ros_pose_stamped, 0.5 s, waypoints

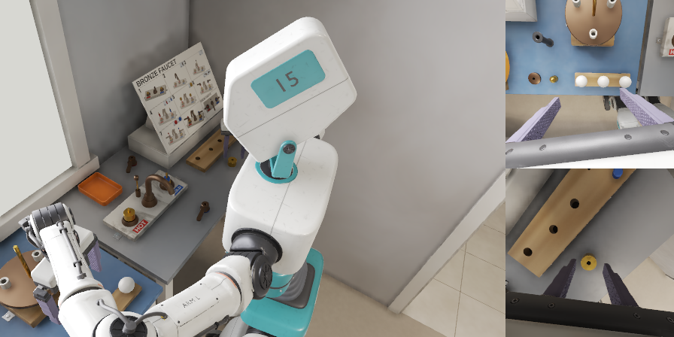R 304 -456 55, 0 0 -100, -90 -43 0, 58. L 404 338 231, 0 0 -100, 0 -100 0, 128. Base. Camera -2 649 1087, 14 -71 -69, -94 -32 14
right_pose: {position: {x: 0.3039, y: -0.4563, z: 0.0550}, orientation: {x: -0.844, y: 0.536, z: -0.001, w: 0.000}}
right_gripper: {position: 0.0579}
left_pose: {position: {x: 0.4043, y: 0.3385, z: 0.2309}, orientation: {x: -1.000, y: 0.000, z: 0.000, w: 0.000}}
left_gripper: {position: 0.1280}
base: {forward: 0.0000, left: 0.0000, turn_left: 0.000}

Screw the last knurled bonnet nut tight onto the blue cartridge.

right_pose: {position: {x: 0.3059, y: -0.4556, z: 0.0174}, orientation: {x: -0.844, y: 0.536, z: -0.001, w: 0.001}}
left_pose: {position: {x: 0.4044, y: 0.3384, z: 0.2309}, orientation: {x: -1.000, y: 0.000, z: 0.000, w: 0.000}}
base: {forward: -0.0001, left: -0.0001, turn_left: 0.000}
